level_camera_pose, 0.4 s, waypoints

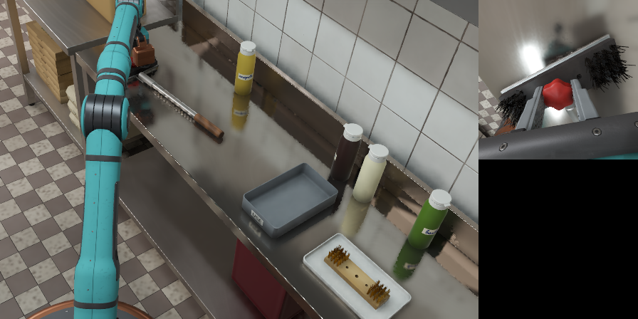R -270 1165 1655, 0 100 0, 86 0 50, 37. Camera 1210, 7 70 71, 100 -10 0
R433791664500600500586500550037

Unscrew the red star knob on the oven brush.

R433791664500600500543500590027
